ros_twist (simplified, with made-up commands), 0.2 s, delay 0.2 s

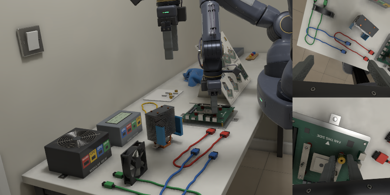R 341 1 55, 0 0 -100, -10 99 0, 23. L 444 303 342, 0 0 -100, 0 -100 0, 110. Base. Camera 320 1186 500, 22 -93 -31, -98 -20 -10

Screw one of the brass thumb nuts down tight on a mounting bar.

right_twist: {linear: {x: 0.000, y: 0.000, z: 0.000}, angular: {x: 0.00, y: 0.00, z: 0.00}}
right_gripper: {position: 0.008}
left_twist: {linear: {x: 0.000, y: 0.000, z: 0.000}, angular: {x: 0.00, y: 0.00, z: 0.00}}
left_gripper: {position: 0.110}
cmd_vel: {linear: {x: 0.000, y: 0.000}, angular: {z: 0.00}}
